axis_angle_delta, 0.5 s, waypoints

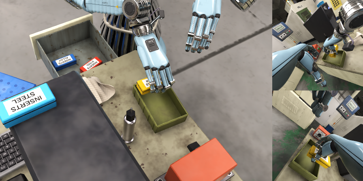R 650 208 807, 1 -2 -100, 77 64 0, 37, tips 21 65 130, 29 119 129, 8 119 128, -12 119 123, -28 130 106. L 526 288 927, 0 0 -100, -100 0 0, 108, tips 16 -23 126, 25 -155 127, 6 -155 127, -11 -156 122, -28 -156 103. Camera 1266 203 1614, -57 -5 -82, -21 97 8

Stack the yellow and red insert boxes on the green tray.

right position: 2.3 3.7 -1.3; rotation: 0.27 0.25 -0.93 3.8; gripper: 2.2; thumb: 0.0 1.0 -0.2; index: -0.1 -0.5 0.0; middle: 0.0 -0.5 0.0; ring: 0.0 -0.4 -0.1; little: 0.0 0.0 0.0
left position: -0.1 0.0 0.1; rotation: -0.82 -0.32 -0.47 0.1
